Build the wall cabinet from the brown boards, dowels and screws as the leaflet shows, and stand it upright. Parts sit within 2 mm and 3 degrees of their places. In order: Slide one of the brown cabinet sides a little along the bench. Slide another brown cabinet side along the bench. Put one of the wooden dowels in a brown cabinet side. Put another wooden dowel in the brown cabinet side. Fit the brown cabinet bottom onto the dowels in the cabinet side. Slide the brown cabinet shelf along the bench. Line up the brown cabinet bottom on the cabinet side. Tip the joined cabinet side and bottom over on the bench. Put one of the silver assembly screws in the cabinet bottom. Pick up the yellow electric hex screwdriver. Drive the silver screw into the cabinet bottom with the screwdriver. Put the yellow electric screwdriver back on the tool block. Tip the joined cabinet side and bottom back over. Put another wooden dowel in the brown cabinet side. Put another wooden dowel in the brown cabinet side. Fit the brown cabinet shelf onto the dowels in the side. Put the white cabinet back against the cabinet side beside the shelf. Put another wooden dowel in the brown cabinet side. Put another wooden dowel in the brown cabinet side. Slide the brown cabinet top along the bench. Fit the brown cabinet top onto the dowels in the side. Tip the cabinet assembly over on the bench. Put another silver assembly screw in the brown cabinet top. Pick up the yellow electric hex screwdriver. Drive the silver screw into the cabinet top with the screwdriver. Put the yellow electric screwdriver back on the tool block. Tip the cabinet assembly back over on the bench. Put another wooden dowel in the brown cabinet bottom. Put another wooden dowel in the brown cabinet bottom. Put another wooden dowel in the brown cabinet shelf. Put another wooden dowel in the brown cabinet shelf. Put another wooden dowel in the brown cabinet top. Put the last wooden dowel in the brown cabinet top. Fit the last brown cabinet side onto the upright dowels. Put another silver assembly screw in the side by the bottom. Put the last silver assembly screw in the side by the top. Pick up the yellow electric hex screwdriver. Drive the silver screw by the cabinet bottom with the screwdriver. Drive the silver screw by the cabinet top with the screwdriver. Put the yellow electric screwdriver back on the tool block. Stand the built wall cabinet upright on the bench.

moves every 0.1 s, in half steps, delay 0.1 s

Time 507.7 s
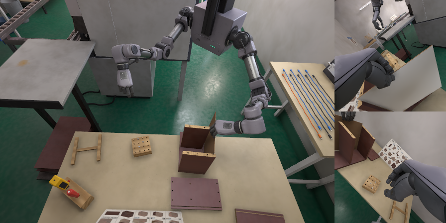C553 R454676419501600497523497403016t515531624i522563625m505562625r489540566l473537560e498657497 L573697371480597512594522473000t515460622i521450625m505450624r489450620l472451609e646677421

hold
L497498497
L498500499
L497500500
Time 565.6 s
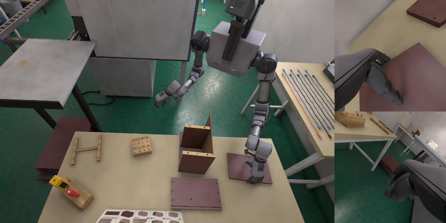C553 R495768472494600495403493476017t515531624i522563625m505563625r489540566l473537559e575731542 L639765338501598521505479598096t515512623i526394624m505393625r484393621l460398603e671727427

B496498500
Lr500503502
hold
B499499500
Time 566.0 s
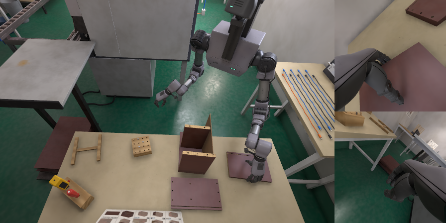C553 R496768474494600495403493476017t515531624i522563625m505563625r489540566l473537559e575731543 L640765340501598521505479598096t515512623i526394624m505393625r484394622l460398603e671727428

B498499500
Lr500502500 B496498500
Lr500502500 B495497500
B494496500
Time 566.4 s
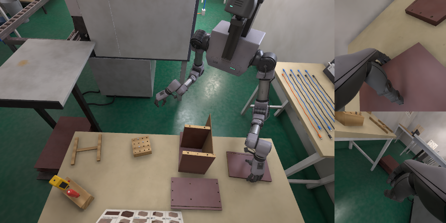C553 R496768474494600495403493476017t515531624i522563625m505563625r489540566l473537559e575731545 L640765341501598521505479598096t515512623i526394624m505394625r484394622l460398603e671727430

B493496499
B492496499
B491495500
B491495500
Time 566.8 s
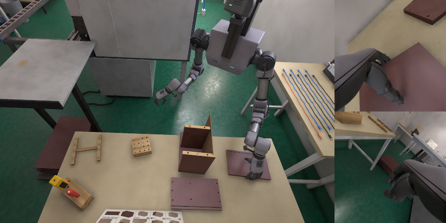C553 R496768478494600495403493476017t515531624i522563625m505563625r489540566l473537559e575731549 L640765344501598521505479598096t515512623i526394624m505393625r484394622l460398603e671727434

Lr500502500 B491495500
B491495500
B492495500
B492495500
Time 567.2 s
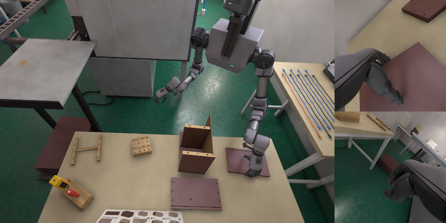C553 R496768483494600495403493476017t515531624i522563625m505563625r489540566l473537559e576731553 L640765349501598521505479598096t515512623i526394624m505393625r484394621l460398603e671727438

Lm500501501 B493496500
B494497500
Li500501500 B496498500
B497498500
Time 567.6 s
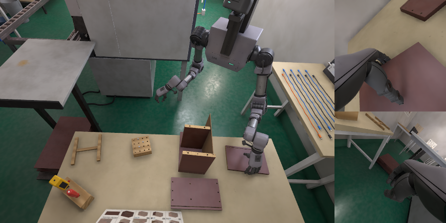C553 R496768486494600495403493476017t515531624i522563625m505563625r489540566l473537559e576731556 L640765352501598521505479598096t515512623i526394624m505393626r484393621l460398603e671727441

Lr500503501
B499499500
B499499500
Lm500501500 B497499500
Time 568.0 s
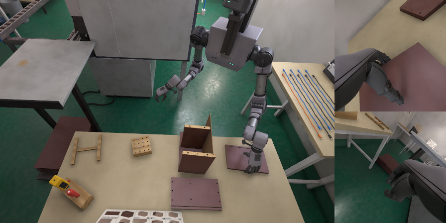C553 R496768487494600495403493476017t515531624i522563625m505563625r489540566l473537559e576731557 L640765353501598521505479598096t515512623i526395624m505394626r484394622l460398603e671727442

B496498500
B495497500
Lm500500499r500502501 B494496500
B492496500
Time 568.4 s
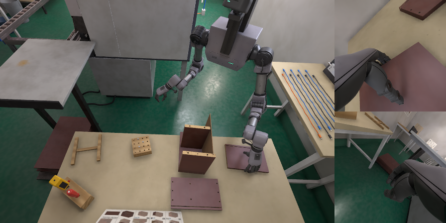C553 R496768489494600495403493476017t515531624i522563625m505563625r489540566l473537559e576731559 L640765355501598521505479598096t515512623i526395624m505393626r484394622l460398603e671727444

Lr500502501 B491496500
Lm500501500 B491495500
B492495500
Lm500502500 B491495500
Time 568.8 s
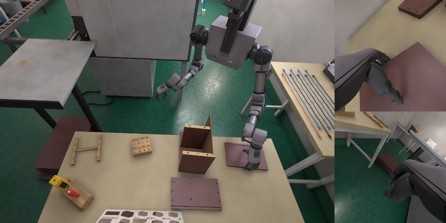C553 R497768493494600495403493476017t515531624i522563625m505563625r489540566l473537559e576731564 L640765359501598521505479598096t515512623i526394624m505393625r484393622l460398603e672727448

Lm500502501 B491495500
Lr500503500 B492495499
Lm500502501 B493496499
Li500502501 B493496500
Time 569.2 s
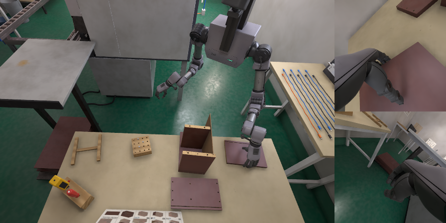C553 R497768498494600495403493476017t515531624i522563625m505563625r489540566l473537559e576731568 L640765363501598521505479598096t515512623i526394624m505393625r484393622l460398603e672727452

Lr500503501 B494497500
Li500501500 B496497500
B497498500
hold
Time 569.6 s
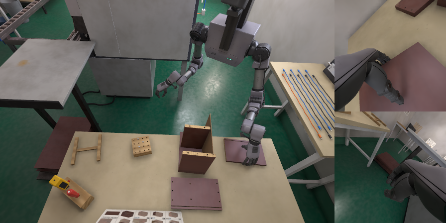C553 R497768500494600495403493476017t515531624i522563625m505563625r489540566l473537559e576731570 L640765366501598521505479598096t515512623i526395624m505394625r484394622l460398603e672727455

Li500499500 B499500500
B497498500
Lr500501500 B495497500
Lm500499500 B494497500
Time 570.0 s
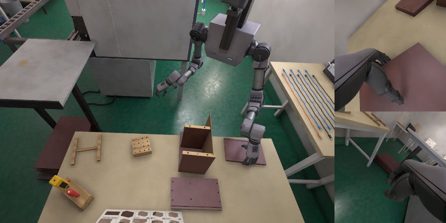C553 R497768501494600495403493476017t515531624i522563625m505563625r489540566l473537559e576731572 L640765367501598521505479598096t515512623i526394624m505394626r484395622l460398603e672727456

hold
Lr500502501
Lm500501500
hold
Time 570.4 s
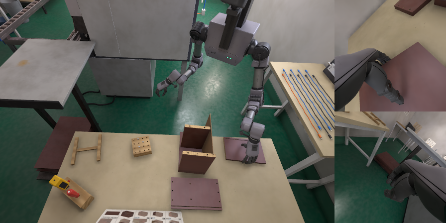C553 R497768503494600495403493476017t515531624i522563625m505563625r489540566l473537559e576731573 L640765369501598521505479598096t515512623i526394624m505393625r484394622l460398603e672727457

hold
Lr500499500
Lr500499500
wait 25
L500500521500506500500
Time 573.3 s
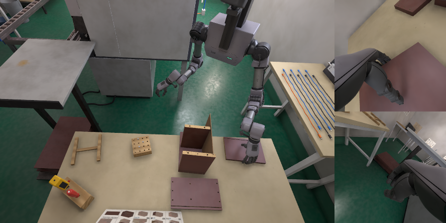C553 R497768503494600495403493476017t515531624i522563625m505563625r489540566l473537559e576731572 L640765369501598521505479598096t515512623i526394624m505394625r484393622l460398603e672727457

L502500544500510500500
L507500563500508500500r500501500
L507500569i500502501
L505502554m500502500
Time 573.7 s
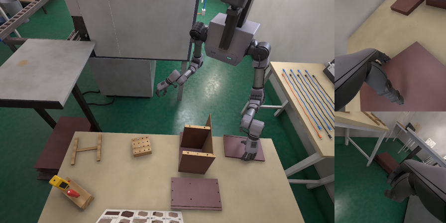C553 R497768503494600495403493476017t515531624i522563625m505563625r489540566l473537559e576731572 L641765378502598520510480597096t515512623i526393624m505392625r484393622l460398603e678729466

L501502533r500502500
L500498516i500503501
L502492510
L502476504i500503501m500502501
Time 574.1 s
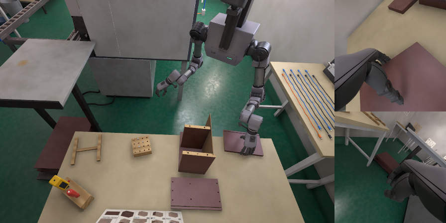C553 R497768503494600495403493476017t515531624i522563625m505563625r489540566l473537559e576731572 L642765384502598520510480597096t515512623i526394624m505393625r484393621l460398603e681729470

L500460497
L500458494
L501462496i500499500m500499500r500499500
L500478500
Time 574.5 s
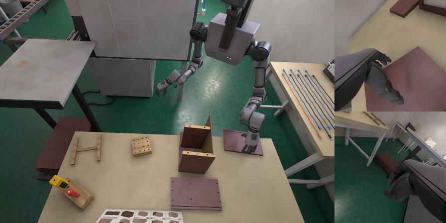C553 R497768503494600495403493476017t515531624i522563625m505563625r489540566l473537559e576731573 L642757384502598520510479597096t515512623i526396625m505395626r484394622l460398603e682727466

hold
hold
hold
hold
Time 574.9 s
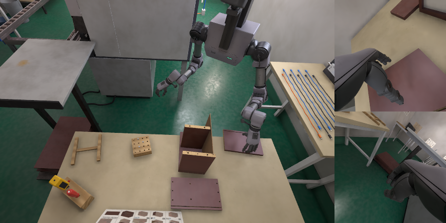C553 R497768503494600495403493476017t515531624i522563625m505563625r489540566l473537559e576731573 L642755384502598521510479597096t515512623i526396625m505394626r484393621l460398603e682727466

hold
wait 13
L502496510492500501500t500492502i500503501m500503500r500503500l500502501
L503492521480500502500t500488502i499506501m500506500r501507500l501504502
L506492534473500504500t500487501i499509500m500509499r501509500l501506503
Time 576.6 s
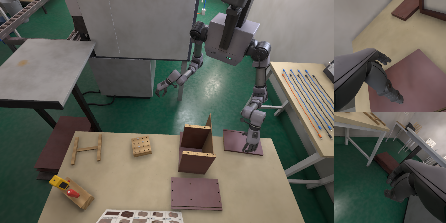C553 R497768502494600495403493476017t515531624i522563625m505563625r489540566l473537559e576731572 L642754386501599514510486599092t515505624i525399626m505397626r484397622l461400604e685728470

L506492539469500503500t500488500i499510500m500510500r501510500l501507503
L507490542466500503500t500490500i499509499m500511500r501510500
L506490539466502503500t500490500i499509500m500511500r501511500l501506502
L508492540465502504500t500490500i499510500m500511500r501511500l501507502
